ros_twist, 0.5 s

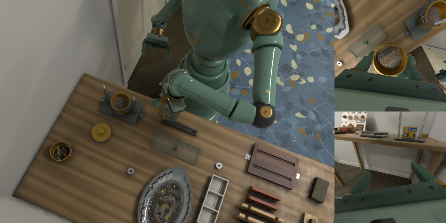R 291 -110 768, 63 76 -13, 76 -59 26, 110. L 453 228 976, 13 -4 -99, -25 -97 1, 83. Base. Camera 781 584 2083, -26 -29 -92, -82 56 6

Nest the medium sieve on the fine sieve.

right_twist: {linear: {x: 0.000, y: 0.000, z: 0.000}, angular: {x: 0.00, y: 0.00, z: 0.00}}
right_gripper: {position: 0.110}
left_twist: {linear: {x: 0.125, y: -0.177, z: 0.087}, angular: {x: 0.00, y: 0.00, z: -0.03}}
left_gripper: {position: 0.073}
cmd_vel: {linear: {x: 0.000, y: 0.000}, angular: {z: 0.000}}
